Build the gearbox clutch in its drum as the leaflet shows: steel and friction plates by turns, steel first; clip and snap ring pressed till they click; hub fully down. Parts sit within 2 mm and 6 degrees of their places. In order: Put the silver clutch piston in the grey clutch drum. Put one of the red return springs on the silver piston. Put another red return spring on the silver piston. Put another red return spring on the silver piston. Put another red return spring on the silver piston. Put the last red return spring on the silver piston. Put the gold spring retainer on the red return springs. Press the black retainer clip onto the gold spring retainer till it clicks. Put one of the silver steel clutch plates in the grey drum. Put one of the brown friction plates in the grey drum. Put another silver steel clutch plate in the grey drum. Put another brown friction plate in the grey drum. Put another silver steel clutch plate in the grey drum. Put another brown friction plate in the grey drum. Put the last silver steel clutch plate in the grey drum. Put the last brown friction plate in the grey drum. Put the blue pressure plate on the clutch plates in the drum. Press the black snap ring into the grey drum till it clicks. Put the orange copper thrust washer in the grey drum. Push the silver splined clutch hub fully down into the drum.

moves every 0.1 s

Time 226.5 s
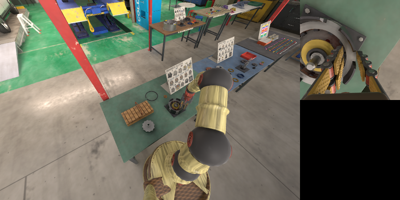C554 R579715386500600501588500453031e557567320

hold
hold
R500495499
R500489499
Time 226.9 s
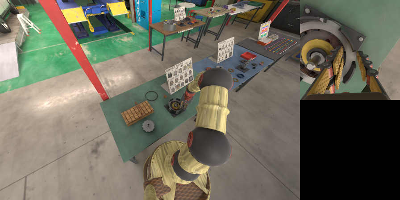C554 R579714386500600501588500453031e557567320

R500481499
R499475499
R492468500498506503500
R480462500494515508500
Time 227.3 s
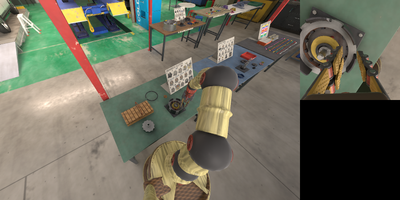C554 R577703386497600499585502448031e556562316

R469464503490522511500
R460476504487524512500
R456489504486525512500
R455496503485525512500
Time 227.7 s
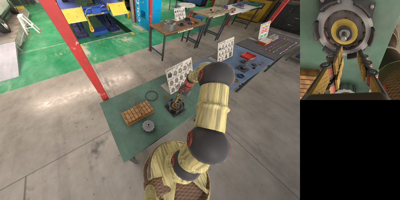C554 R561695388478597486562502421031e555560319

R457497502484524511500
R459498502483524510500
R461498502482523509500
R461499502481523509500
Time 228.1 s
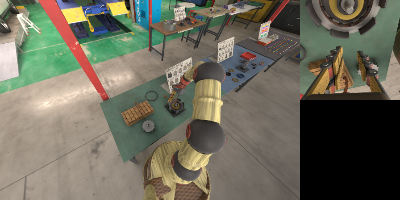C554 R544694390459587473533487407031e554566328

R461499502480522508500
R462499502478521507500
R463498502477520506500
R462499502476519506500
